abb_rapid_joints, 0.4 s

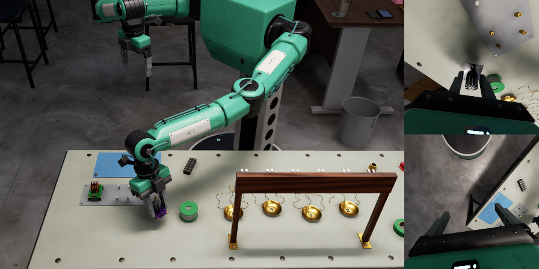R joints 94 21 -70 92 -85 111 -107, 575 -52 1066, 0 0 -100, 0 100 0, 110. L joints 85 16 -85 30 68 -91 103, 830 330 855, 1 28 -96, -100 2 -1, 39. Torso joints 545. Camera 1355 966 1784, -58 -52 -62, -69 73 3
T_ROB_R: MoveAbsJ [94.4,20.8,-70.1,92.0,-85.0,111.2,-107.3], vmax, fine, tool0;
T_ROB_R: g_MoveTo 110.0;
T_ROB_L: MoveAbsJ [85.2,15.8,-84.9,29.6,68.4,-90.9,102.8], vmax, fine, tool0;
T_ROB_L: g_MoveTo 38.9;
Set_torso [545.1];

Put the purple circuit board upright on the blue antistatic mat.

T_ROB_L: MoveAbsJ [85.1,16.3,-84.7,31.7,68.3,-91.5,104.3], vmax, fine, tool0;
T_ROB_L: g_MoveTo 32.6;
